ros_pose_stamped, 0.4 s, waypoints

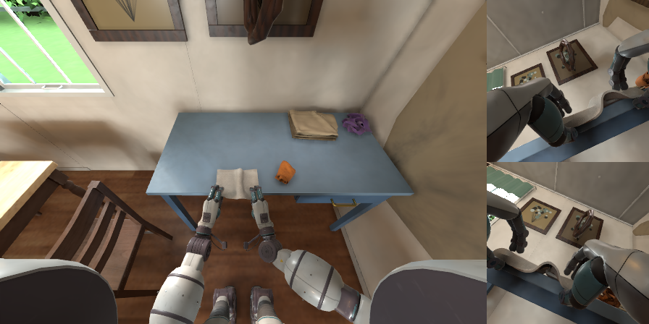R 467 -48 808, 89 20 -41, 42 0 91, 36, tips 22 29 153, 30 85 155, 6 84 155. L 469 114 810, 89 -21 -41, -41 0 -91, 35, tips 22 -29 154, 30 -85 155, 6 -85 155. Base. Head 0 52. Camera 100 0 1542, 61 0 -79, 0 -100 0
right_pose: {position: {x: 0.4673, y: -0.0477, z: 0.8085}, orientation: {x: 0.553, y: 0.631, z: 0.440, w: 0.320}}
right_gripper: {position: 0.0356}
right_thumb: {thumb_x: 0.0217, thumb_y: 0.0287, thumb_z: 0.1533}
right_index: {index_x: 0.0297, index_y: 0.0854, index_z: 0.1546}
right_middle: {middle_x: 0.0056, middle_y: 0.0839, middle_z: 0.1548}
left_pose: {position: {x: 0.4694, y: 0.1144, z: 0.8098}, orientation: {x: -0.550, y: 0.633, z: -0.442, w: 0.319}}
left_gripper: {position: 0.0352}
left_thumb: {thumb_x: 0.0218, thumb_y: -0.0294, thumb_z: 0.1536}
left_index: {index_x: 0.0297, index_y: -0.0848, index_z: 0.1547}
left_middle: {middle_x: 0.0060, middle_y: -0.0852, middle_z: 0.1546}
base: {forward: 0.0000, left: 0.0000, turn_left: 0.000}
head: {pan: 0.001, tilt: 0.909}

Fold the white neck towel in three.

right_pose: {position: {x: 0.4655, y: -0.0470, z: 0.8101}, orientation: {x: 0.553, y: 0.631, z: 0.440, w: 0.320}}
right_gripper: {position: 0.0199}
right_thumb: {thumb_x: 0.0218, thumb_y: 0.0370, thumb_z: 0.1534}
right_index: {index_x: 0.0297, index_y: 0.0774, index_z: 0.1546}
right_middle: {middle_x: 0.0056, middle_y: 0.0761, middle_z: 0.1549}
left_pose: {position: {x: 0.4675, y: 0.1144, z: 0.8115}, orientation: {x: -0.550, y: 0.633, z: -0.443, w: 0.319}}
left_gripper: {position: 0.0202}
left_thumb: {thumb_x: 0.0217, thumb_y: -0.0374, thumb_z: 0.1536}
left_index: {index_x: 0.0297, index_y: -0.0762, index_z: 0.1548}
left_middle: {middle_x: 0.0060, middle_y: -0.0772, middle_z: 0.1547}
base: {forward: -0.0001, left: 0.0000, turn_left: 0.000}
head: {pan: 0.003, tilt: 0.909}
